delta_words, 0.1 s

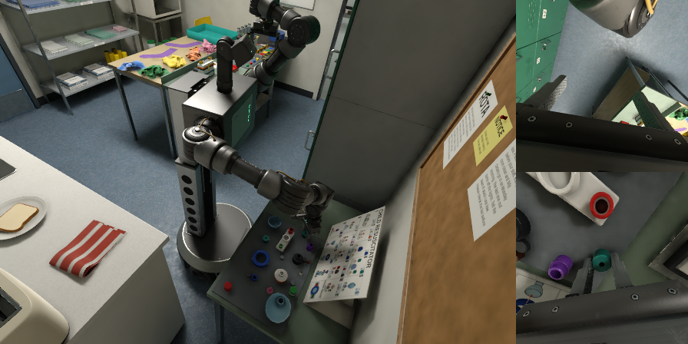R 323 1035 676, 1 100 0, -25 0 97, 29. L 68 446 1335, 0 99 16, -97 -4 24, 110. Base. Camera 1807, 6 69 72, 100 -9 0

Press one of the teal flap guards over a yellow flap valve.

R up 6 away 1 close 28 L right 0 B500500500
